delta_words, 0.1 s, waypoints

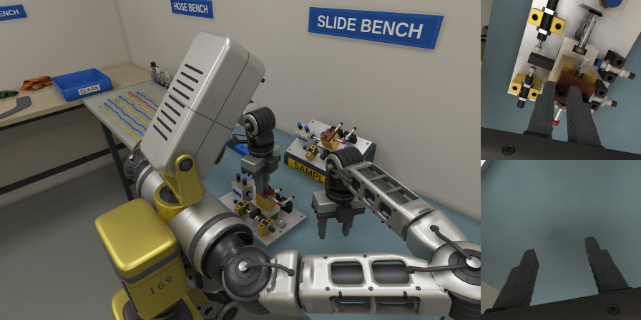R 198 572 516, 0 100 0, 99 0 12, 50. L 29 532 653, 1 100 0, 68 0 73, 14. Base. Camera 659, -3 55 83, 100 6 0

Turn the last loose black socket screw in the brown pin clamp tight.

R down 1 tipaway 0 L left 1 ccw 56 B500500500
